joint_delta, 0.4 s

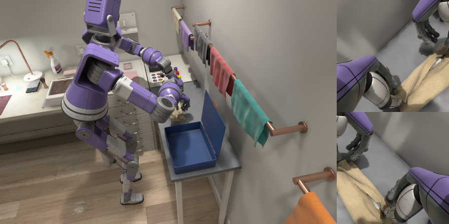R joints 78 28 -90 103 33 -68 69, 431 -1 790, -21 0 -98, 94 27 -20, 18, tips 15 31 124, 21 63 126, 4 63 125, -13 63 122. L joints 55 49 -61 110 37 -63 43, 429 156 789, -21 0 -98, -94 26 20, 18, tips 15 -30 125, 21 -63 125, 4 -63 125, -13 -63 121. Torso joints 460. Base. Camera 232 -1137 1757, 8 75 -65, 99 -16 -6

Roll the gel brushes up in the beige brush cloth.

R517493516462594497456501t500500500i500500500m500500500r500500500 L536481502456588458458499t500500500i500500500m500500500 B500500500
